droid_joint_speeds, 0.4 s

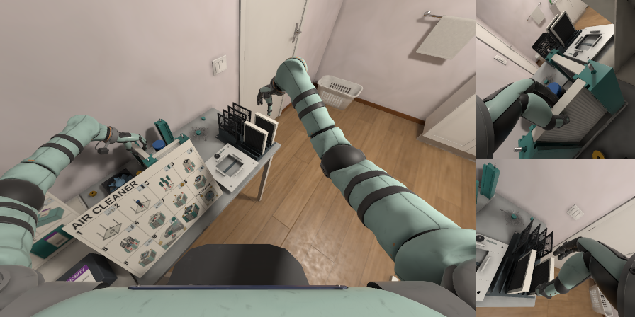R joints 61 14 -13 62 57 -93 28, 646 -105 303, 0 -1 -100, 92 40 0, 64, tips 13 1 104, 18 77 106, 4 78 105. L joints 41 56 -36 52 120 -71 -41, 540 425 159, -3 -1 -100, -70 71 1, 20, tips 13 -21 105, 17 -54 106, 4 -53 105. Torso joints 386. Base. Head 0 52. Camera 78 2 707, 61 0 -79, 0 -100 0

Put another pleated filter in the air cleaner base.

[0.00, 0.00, 0.00, 0.00, 0.00, 0.00, 0.00, 0.20, 0.000, 0.000, 0.000, 0.000, 0.000, 0.000, 0.000, 0.000, 0.000, 0.00, 0.00, 0.00, 0.00, 0.00, 0.00, 0.00, 0.62, -0.002, 0.004, 0.000, 0.003, -0.012, 0.000, 0.000, -0.014, 0.000, 0.000, 0.000, 0.000, 0.000, 0.00, 0.00]
